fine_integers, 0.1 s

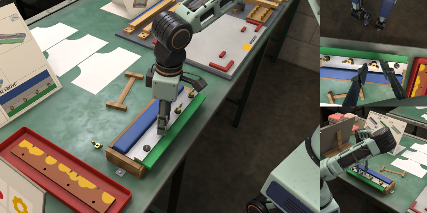R 403 177 916, 0 0 -100, -63 78 0, 44. Base. Camera 12 571 1520, 51 -49 -70, -65 -75 5
40250,17682,91562,10450,-29608,6,4386,0,0,0

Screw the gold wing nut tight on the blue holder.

40232,17680,91502,16283,-26851,12,468,-3,10,0
